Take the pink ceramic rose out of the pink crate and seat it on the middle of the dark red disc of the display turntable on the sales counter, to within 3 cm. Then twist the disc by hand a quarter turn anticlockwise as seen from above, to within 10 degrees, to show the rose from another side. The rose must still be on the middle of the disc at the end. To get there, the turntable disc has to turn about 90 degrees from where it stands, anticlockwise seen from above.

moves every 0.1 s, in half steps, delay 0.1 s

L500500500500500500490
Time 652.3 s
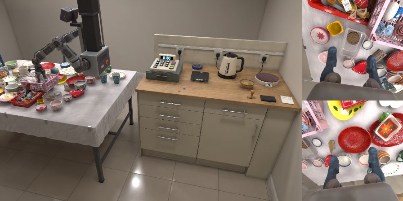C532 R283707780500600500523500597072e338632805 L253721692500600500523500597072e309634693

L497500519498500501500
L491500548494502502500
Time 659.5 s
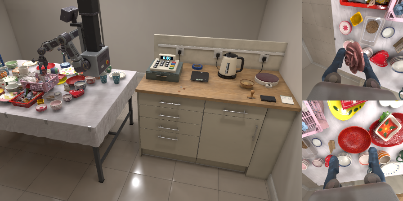C532 R283707780500600500523500597072e338632805 L264700684497594467538531587033e323626692

E624458
E643451
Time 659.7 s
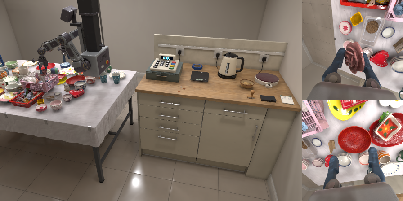C532 R283707780500600500523500597072e338632805 L264700684497594467538531587033e323626692

E655448
E659447
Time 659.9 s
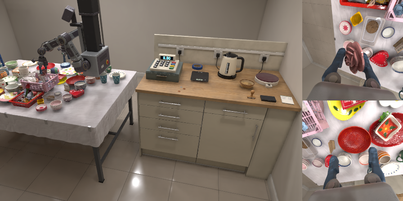C532 R283707780500600500523500597072e338632805 L264700684497594467538531587033e323626692

E653448
E639453
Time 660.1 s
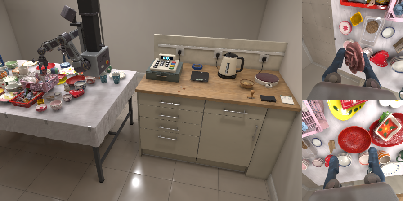C532 R283707780500600500523500597072e338632805 L264700684497594467538531587033e323626692

E617460
E589470
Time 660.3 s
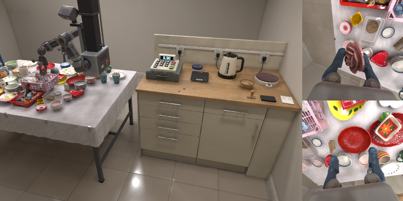C532 R283707780500600500523500597072e338632805 L264700684497594467538531587033e323626692

E556481
hold
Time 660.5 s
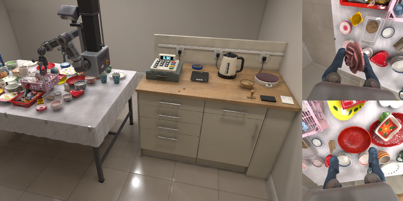C532 R283707780500600500523500597072e338632805 L264700684497594467538531587033e323626692

hold
hold
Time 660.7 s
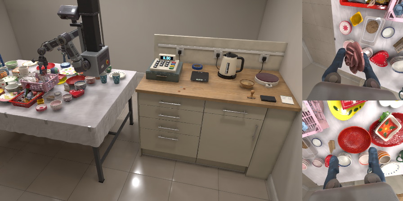C532 R283707780500600500523500597072e338632805 L264700684497594467538531587033e323626692

hold
hold
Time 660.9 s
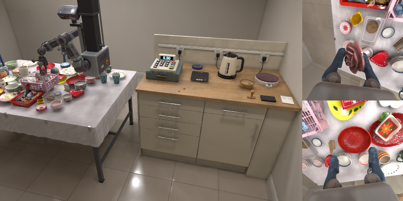C532 R283707780500600500523500597072e338632805 L264700684497594467538531587033e323626692

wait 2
B500502502
B499506507
B497511513
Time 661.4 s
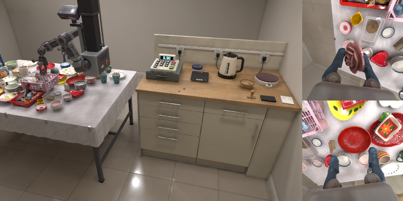C532 R283707779500600500522500597072e337632804 L265700684497594467537531587033e323626690

B495517520
B494522526
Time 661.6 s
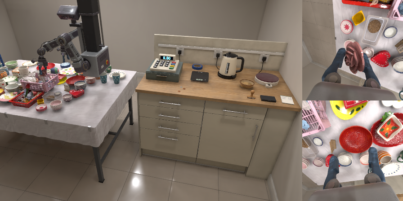C532 R282707774500600500520500598072e336632799 L266700678498594467535531588033e325626685

B493527532
B491532538
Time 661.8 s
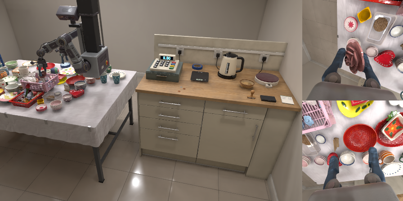C532 R281707765500600500516500599072e333632792 L269700669500594467531531590033e328626677

B490537544
B488541549
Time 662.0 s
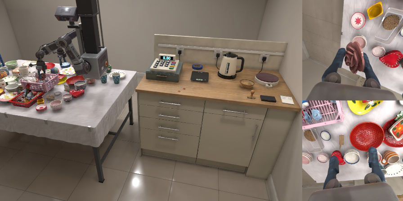C532 R280707752500600500510500600072e331632781 L274700655502594467526531591033e333626667

B487545554
B486549558
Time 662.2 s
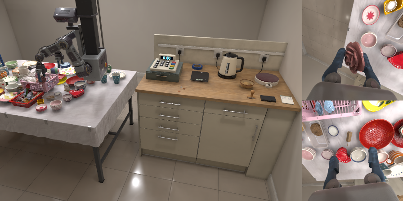C532 R280707735500600500502500600072e328632768 L282700638504594467519531593033e340626654

B484553563
B483556567
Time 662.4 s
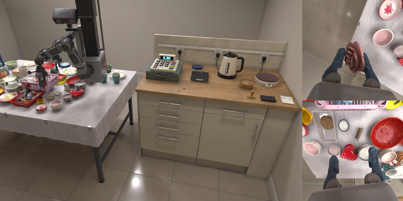C532 R282707716500600500493500600072e326632752 L292700619507594468510531594033e349626640

B482559571
B481562574
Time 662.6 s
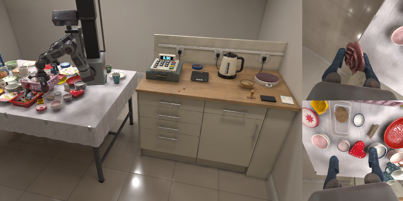C532 R286707693500600500482500598072e326632734 L307700598510594469500531595033e361626625

B480564577
B479566579
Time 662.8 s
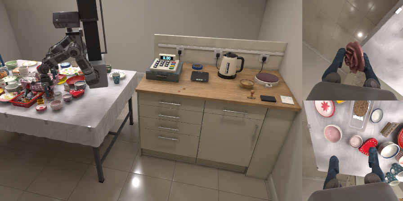C532 R293707670500600500471500596072e329632714 L324700578514594470489531594033e376626610

B478567581
B478568582
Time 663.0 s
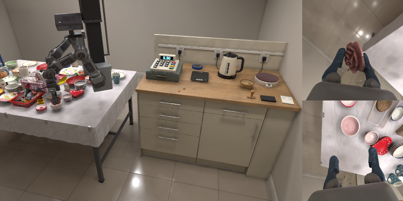C532 R304707646500600500459500591072e334632694 L346700558517594472478531592033e394626596

B478569583
B477570584
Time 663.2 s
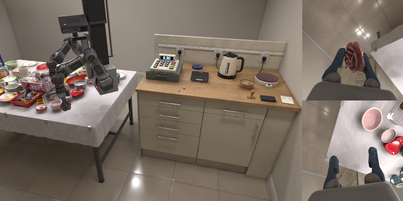C532 R318707623500600500448500586072e341632674 L371700541521594475466531589033e413626585

B477570584
B478569584
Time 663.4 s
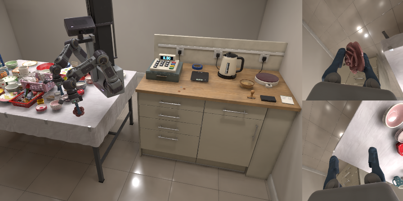C532 R335707601500600500438500578072e352632655 L398700527524594477455531583033e435626576

B478568583
B478567581
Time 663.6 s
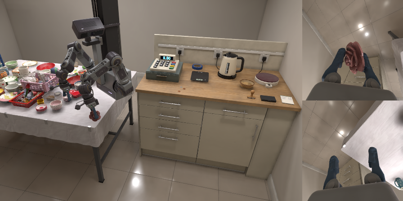C532 R355707582500600500428500569072e364632638 L427700517527594481444531577033e456626570

B479566579
B480564577
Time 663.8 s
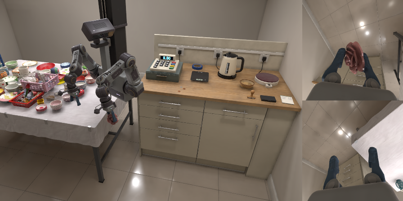C532 R381707563500600500418500558072e378632623 L463700509529594485433531568033e478626567

B481561574
B482559570
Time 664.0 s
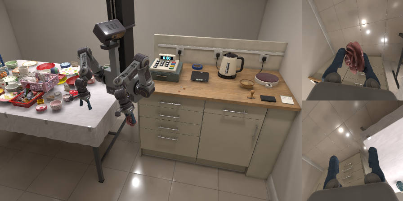C532 R398707553500600500413500550072e393632611 L483700508531594488428531561033e498626566

B483556567
B485552563
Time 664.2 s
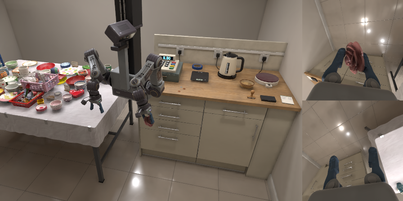C532 R418707545500600500409500541072e407632601 L509700508532594491421531553033e517626568

B486549558
B487545553
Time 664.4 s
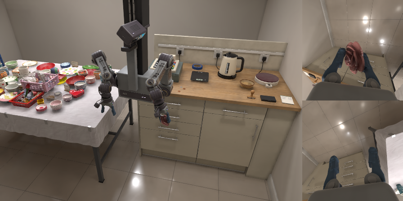C532 R438707538500600500405500532072e421632594 L531700510532594494417531546033e533626570

B488541549
B490536544
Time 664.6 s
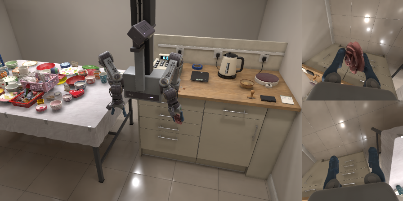C532 R455707535500600500403500524072e432632589 L550700514533594497413531539033e546626574

B491531538
B493526531
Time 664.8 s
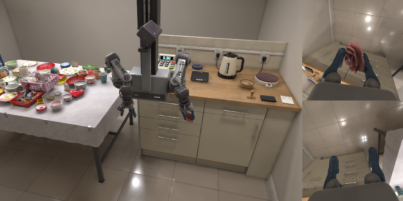C532 R468707533500600500402500518072e442632585 L564700518533594499411531533033e556626578

B495522525
B496517520
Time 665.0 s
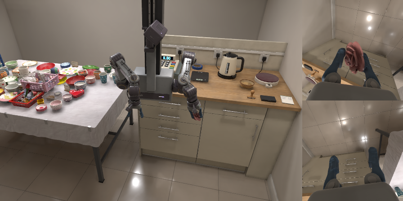C532 R478707532500600500401500513072e448632583 L574700522533594500410531529033e563626580

B497511514
B498506507
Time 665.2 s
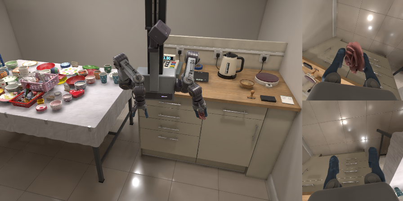C532 R484707531500600500401500511072e452632582 L581700524533594501409531527033e566626582

hold
hold
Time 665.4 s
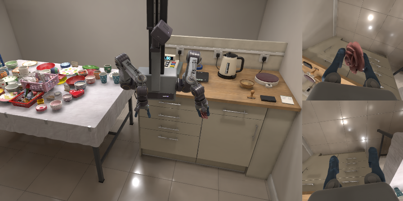C532 R485707531500600500400500510072e453632582 L582700525533594502409531526033e567626582

hold
hold
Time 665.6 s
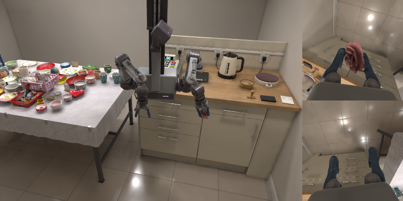C532 R485707531500600500400500510072e452632582 L582700525533594502409531526033e567626582

hold
B501502502
B502506508
